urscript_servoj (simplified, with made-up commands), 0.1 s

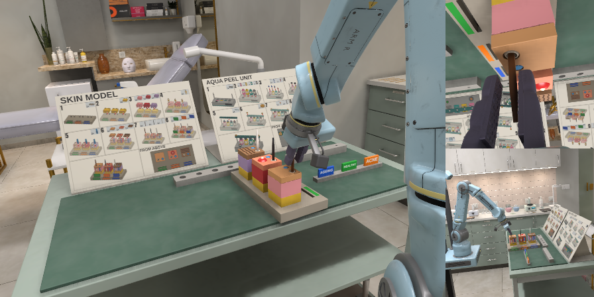R joints 33 11 21 128 4 20 -31, 484 -81 138, 42 3 -91, -7 100 -1, 17. Torso joints 489. Camera -77 265 409, 89 -30 -34, -34 -94 -7
servoj([0.5781, 0.1981, 0.3731, 2.2408, 0.0720, 0.3498, -0.5324])
rq_move(195)
set_torso([0.489])

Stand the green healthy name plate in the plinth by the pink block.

servoj([0.5860, 0.1518, 0.3756, 2.2017, 0.0562, 0.4459, -0.5577])
